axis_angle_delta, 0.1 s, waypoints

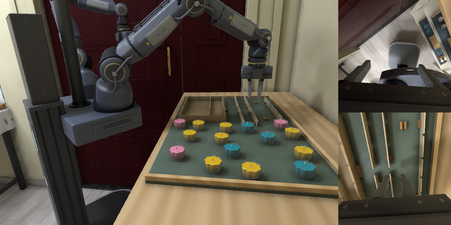R 527 -480 928, -1 1 -100, 64 -77 -1, 26. L 308 162 1097, 0 0 -100, 0 -100 0, 110. Base. Camera -286 -938 1166, 59 74 -32, 77 -63 -5

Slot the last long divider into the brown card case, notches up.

right position: 2.2 -2.9 -0.6; rotation: -0.66 -0.75 -0.07 0.5
left position: 0.0 0.0 0.0
base: 0.0 0.0 0.0
